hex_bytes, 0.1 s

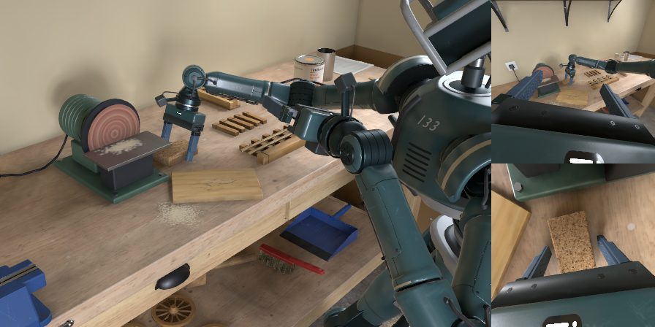R -169 692 1354, -22 94 -26, -77 0 64, 88. L 104 378 916, -40 7 91, 88 31 36, 110. Camera 711, 1 47 88, 100 -3 0

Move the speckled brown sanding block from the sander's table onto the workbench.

8067FC7FF80080080084A800800800800800800000
